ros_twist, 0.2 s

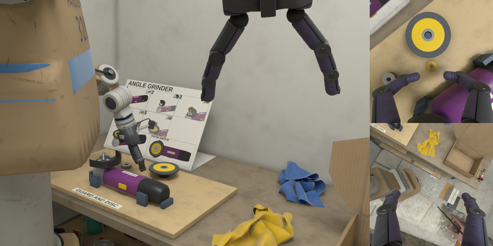R 306 -178 1235, 27 24 -93, 87 -48 13, 126, tips 0 -74 146, 0 74 147. L 320 557 842, 30 1 -96, 2 -100 0, 44, tips 0 31 130, 0 -29 131. Base. Camera 53 -583 1316, 33 91 -27, 94 -33 4

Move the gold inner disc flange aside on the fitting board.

right_twist: {linear: {x: 0.000, y: 0.000, z: 0.000}, angular: {x: 0.00, y: 0.00, z: 0.00}}
right_gripper: {position: 0.126}
right_thumb: {thumb_x: 0.000, thumb_y: 0.000, thumb_z: 0.000}
right_index: {index_x: 0.000, index_y: 0.000, index_z: 0.000}
left_twist: {linear: {x: 0.027, y: 0.003, z: -0.060}, angular: {x: 0.01, y: 0.02, z: 0.00}}
left_gripper: {position: 0.044}
left_thumb: {thumb_x: 0.000, thumb_y: 0.000, thumb_z: 0.000}
left_index: {index_x: 0.000, index_y: -0.001, index_z: -0.005}
cmd_vel: {linear: {x: 0.000, y: 0.000}, angular: {z: 0.00}}
